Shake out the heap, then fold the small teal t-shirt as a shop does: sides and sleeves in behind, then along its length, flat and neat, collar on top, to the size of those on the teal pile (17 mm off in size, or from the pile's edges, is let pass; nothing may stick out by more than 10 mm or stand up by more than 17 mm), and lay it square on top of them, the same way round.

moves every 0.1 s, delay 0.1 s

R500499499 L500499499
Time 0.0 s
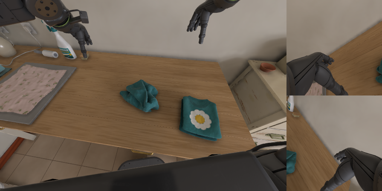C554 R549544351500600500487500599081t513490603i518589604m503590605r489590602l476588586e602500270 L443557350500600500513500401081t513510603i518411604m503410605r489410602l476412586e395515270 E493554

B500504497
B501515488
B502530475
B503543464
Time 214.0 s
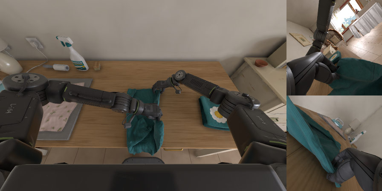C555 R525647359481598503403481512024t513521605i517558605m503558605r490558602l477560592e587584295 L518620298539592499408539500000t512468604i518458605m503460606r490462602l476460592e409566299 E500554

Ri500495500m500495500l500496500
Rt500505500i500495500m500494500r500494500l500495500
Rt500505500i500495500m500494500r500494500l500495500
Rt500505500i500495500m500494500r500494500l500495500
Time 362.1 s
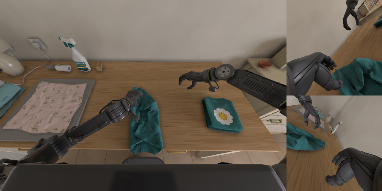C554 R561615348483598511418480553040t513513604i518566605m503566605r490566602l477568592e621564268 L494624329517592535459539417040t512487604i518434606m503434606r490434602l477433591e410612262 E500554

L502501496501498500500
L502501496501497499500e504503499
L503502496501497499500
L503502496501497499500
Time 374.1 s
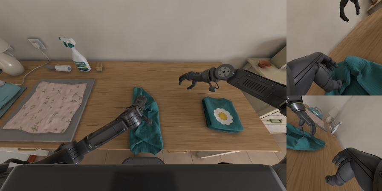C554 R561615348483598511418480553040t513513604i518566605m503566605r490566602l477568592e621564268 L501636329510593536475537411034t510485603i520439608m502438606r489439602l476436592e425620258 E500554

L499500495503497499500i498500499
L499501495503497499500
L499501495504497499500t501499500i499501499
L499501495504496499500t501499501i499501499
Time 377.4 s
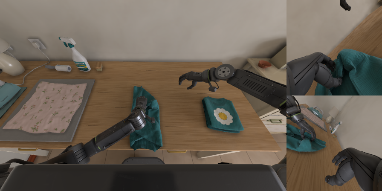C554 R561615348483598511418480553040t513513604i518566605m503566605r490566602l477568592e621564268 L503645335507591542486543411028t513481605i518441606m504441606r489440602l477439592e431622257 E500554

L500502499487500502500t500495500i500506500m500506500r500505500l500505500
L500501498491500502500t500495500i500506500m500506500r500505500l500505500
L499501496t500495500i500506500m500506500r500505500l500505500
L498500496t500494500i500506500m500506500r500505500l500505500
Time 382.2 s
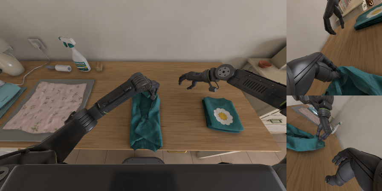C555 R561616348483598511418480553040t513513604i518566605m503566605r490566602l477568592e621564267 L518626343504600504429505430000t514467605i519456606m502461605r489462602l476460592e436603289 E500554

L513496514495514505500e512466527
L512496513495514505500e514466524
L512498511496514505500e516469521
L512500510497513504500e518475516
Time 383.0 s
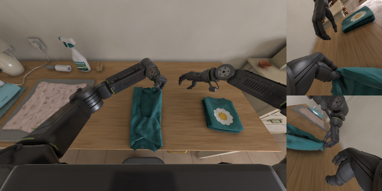C555 R561615348483598511418480553040t513513604i518566605m503566605r490566602l477568592e621564267 L526625351492600496411491456000t514467605i519456606m502461605r489462602l476460592e446585303 E500554

L508509505499511504500
L508508505499510504500e524489503
L507509504499509504500e522488502
L506508503499508503500e521488503
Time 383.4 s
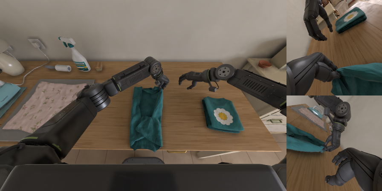C555 R561615348483598511418480553040t513513604i518566605m503566605r490566602l477568592e621564267 L529628353486599495406485468000t514467605i519456606m502461605r489462602l476460592e454582304 E500554

L505507502499507503500e519489501
L504506501499506502500e517491500
hold
L500501499500502501500
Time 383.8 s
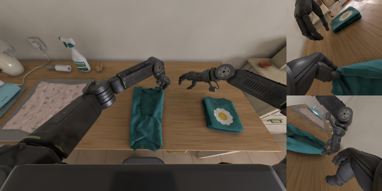C555 R561615348483598511418480553040t513513604i518566605m503566605r490566602l477568592e621564267 L531631354482598495405481477000t514467605i519456606m502461605r489462602l476460592e460578305 E500554

L499500499
hold
hold
hold
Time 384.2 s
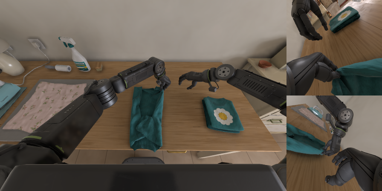C555 R561615348483598511418480553040t513513604i518566605m503566605r490566602l477568592e621564267 L531632354481598495404480479000t514467605i519456606m502461605r489462602l476460592e462578305 E500554

hold
R500499498 L501501498501501499500
R502499498 L503503498501501498500
R505499497 L505506498501502497500e505499499
R507499497 L506508498501502497500e506497500
R508499497 L506510497501503496500e505499499
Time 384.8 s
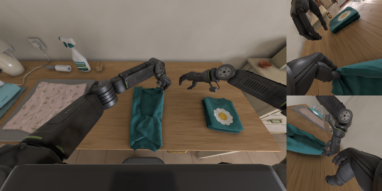C555 R562616348483598511418480553040t513513604i518566605m503566605r490566602l477568592e621564267 L533633354482598496404482480000t514467605i519456606m502461605r489462602l476460592e462578304 E500554

R508499497 L506511496501503496500e506502498
R509499497 L506512496501503496500e506504497
R510500496 L506513496501503496500e508504497
R510500496 L506513495501503497500e509504497
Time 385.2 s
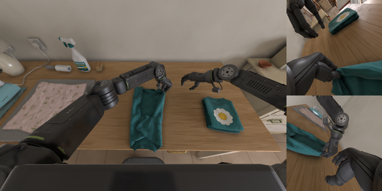C555 R564616347483598511418479553040t513513604i518566605m503566605r490566602l477568592e622564265 L535636354486599497403486482000t514467605i519456606m502461605r489462602l476460592e463578304 E500554

R510499496 L505513495501503497500e509503497
R509499497 L504512495500503498500e510502496
R508499497 L503512495500503499500e510502496
R506499497 L502510496e510502496
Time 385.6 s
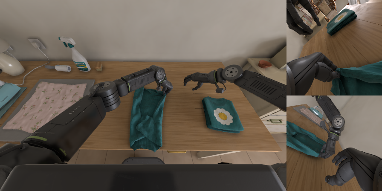C555 R568616346483598511418480553040t513513604i518566605m503566605r490566602l477568592e623563263 L537641353489599499402489486000t514467605i519456606m502461605r489462602l476460592e465580303 E500554

R505499497 L502508496500502499500
hold
hold
hold
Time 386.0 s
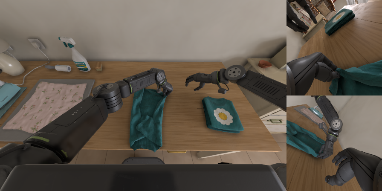C555 R571616346483598511418480553040t513513604i518566605m503566605r490566602l477568592e623563262 L539645352490600499401490488000t514467605i519456606m502461605r489462602l476460592e467580302 E500554

hold
hold
hold
L498499498
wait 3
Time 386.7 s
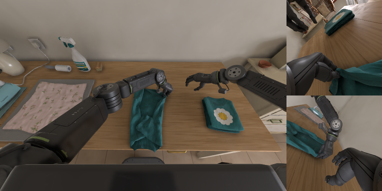C555 R571616346483598511418480553040t513513604i518566605m503566605r490566602l477568592e623563262 L538645352490600499401490488000t514467605i519456606m502461605r489462602l476460592e467581302 E500554

L500499498t504463478
Lt502473486i497516493m501503497r500495500l499496501
L502498498t500494496i498500498m501491500r500489500l499489501
L502498498t499510499i499489499m500486500r500485501l500485500
L502498499t499513500i499486500m501488500r500487500l501486499
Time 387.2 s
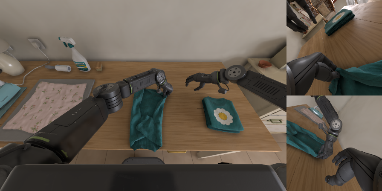C555 R571616346483598511418480553040t513513604i518566605m503566605r490566602l477568592e623563262 L539645352490600499401490489000t514466605i519455606m502458605r489457602l476456593e468580302 E500554

L502499499t500515501i499488499m501488500l501492499
Lt500506500i500496499m501494500r500495499l501496499
L500499498t500501500i500501500m500498500
Ll500499500
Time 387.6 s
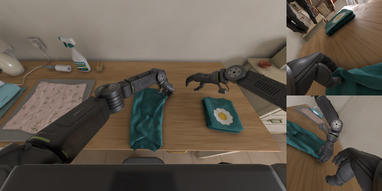C555 R571616346483598511418480553040t513513604i518566605m503566605r490566602l477568592e623563262 L540645352491600499401490489024t513479604i517442605m504443605r489444602l477442592e469580302 E500554

hold
hold
hold
L500494498t500505500i500494500m500494500r500495500l500494500
L502488497t500507500i500493500m500493500r500493500l500493500
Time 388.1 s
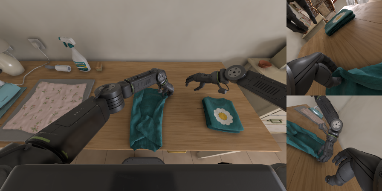C555 R571616346483598511418480553040t513513604i518566605m503566605r490566602l477568592e623563262 L540645352490600499401490489022t513478604i518444606m503443605r489443602l477441592e469580302 E500554

L503483497501500500500
L502480496t500503500
L500477495501499499500
L497474494500497499500
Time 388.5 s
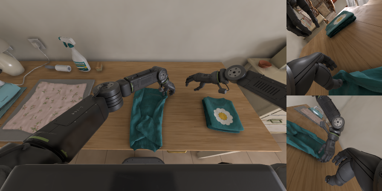C555 R571616346483598511418480553040t513513604i518566605m503566605r490566602l477568592e623563262 L541640351490600499401490488035t513485604i518437606m503437605r489436602l477435592e468579303 E500554

L493471494500496498500
L489470493500494497500
L484472492500493497500e467490509
L481474493501493496500e464490507
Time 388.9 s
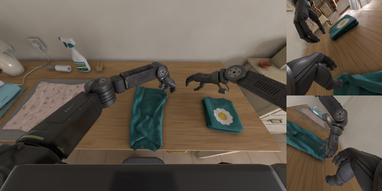C555 R571616346483598511418480553040t513513604i518566605m503566605r490566602l477568592e623563262 L540632350492600500402492484036t513485604i518437606m503436605r489436602l477435592e460576306 E500554

L478479495501492496500
L476483497501492495500
L474486498501491495500
L472487498502491495500
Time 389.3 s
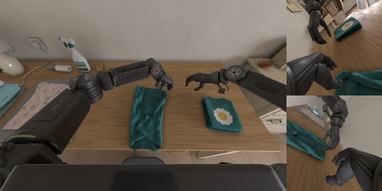C555 R571616346483598511418480553040t513513604i518566605m503566605r490566602l477568592e623563262 L533624348497600500403497475036t513485604i518437606m503436605r489436602l477435592e447573308 E500554

L469488498502491495500
L467489498502492495500
L465490499501492495500
L465491499501492496500
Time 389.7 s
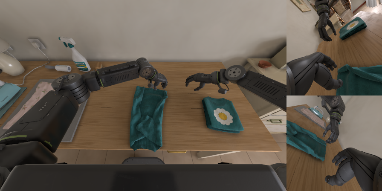C555 R571616346483598511418480553040t513513604i518566605m503566605r490566602l477568592e623563262 L525621348502600503406502467036t513485604i518437606m503436605r489436602l477435592e434573306 E500554

L464493499501492496500e464498490
L464494499502492496500
L465496499502493496500
L465496499501493496500
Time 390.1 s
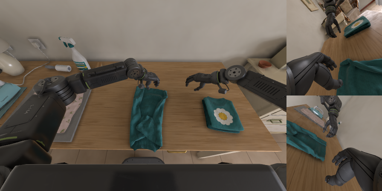C555 R571616346483598511418480553040t513513604i518566605m503566605r490566602l477568592e623563262 L513618348507600505410509457036t513485604i518437606m503436605r489436602l477435592e422573303 E500554

L467497499501494497500
L469498499501494497500
L473498499501495498500
L476499498501496498500
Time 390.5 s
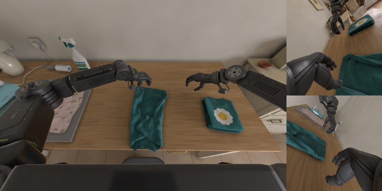C555 R571616346483598511418480553040t513513604i518566605m503566605r490566602l477568592e624563262 L502617348511599507414513450036t513485604i518437606m503436605r489436602l477435592e412573298 E500554

L484500498
L491500499500499499500
hold
hold
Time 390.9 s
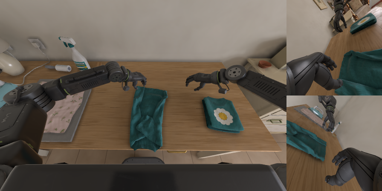C555 R571616346483598511418480553040t513513604i518566605m503566605r490566602l477568592e624563262 L496617348512599509416515448036t513485604i518437606m503436605r489436602l477435592e407574295 E500554

hold
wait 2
R496499501500499499500 L499500497
R492500503499498498500 L499501496501502499500
R488500505499497497500 L499502494501503498500
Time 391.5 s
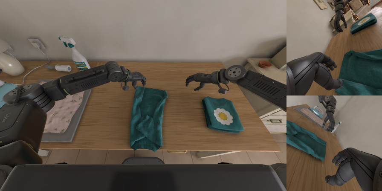C555 R571616346483598511418480553040t513513604i518566605m503566605r490566602l477568592e624563262 L496617348512599508416515447036t513485604i518437606m503436605r489436602l477435592e406574295 E500554

R485501506499496497500 L498502494501504497500
R483502506499495497500 L498502493501504497500
R482503507499494497500 L498502493501504497500
R481504507498493497500 L498503492501505497500
